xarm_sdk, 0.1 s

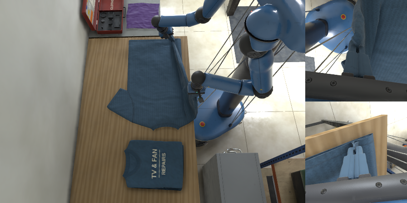R 345 -327 27, -50 0 -87, -87 0 50, 4. L 233 177 140, -5 0 -100, 100 0 -5, 3. Base. Camera 449 789 1499, 3 -39 -92, -100 1 -3
right.set_servo_cartesian([345.0, -327.4, 27.0, 150.0, 0.2, -90.0])
right.set_gripper_position(33)
left.set_servo_cartesian([233.1, 177.4, 140.4, -177.1, 0.0, 90.0])
left.set_gripper_position(31)
base.move(0.0, 0.0, 0.0)

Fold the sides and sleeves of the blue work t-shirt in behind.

right.set_servo_cartesian([344.9, -327.5, 26.8, 149.9, 0.1, -90.0])
right.set_gripper_position(23)
left.set_servo_cartesian([228.1, 177.2, 130.2, -178.1, 0.0, 90.0])
left.set_gripper_position(19)
